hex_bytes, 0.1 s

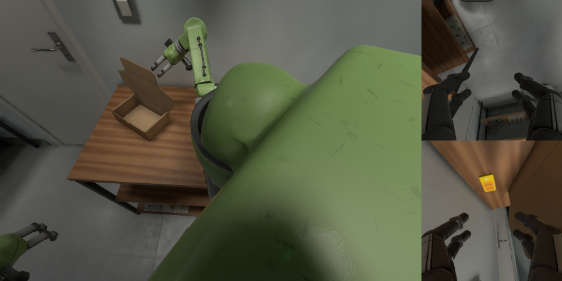R -224 467 726, -68 69 24, -38 -5 -92, 81, tips 18 -48 146, 18 49 146, -18 48 146, -18 -49 147. L -486 551 5, -23 97 12, -47 -1 -88, 78, tips 18 47 146, 18 -47 146, -18 -47 146, -18 47 146. Base. Head -63 56. Camera 1475, 0 83 56, 100 0 0

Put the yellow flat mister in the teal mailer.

7767BF8C27BC7B477F5978008008008008008008008008008008008008008008008008008005FE800800800800800800800800800800800800800800800800800
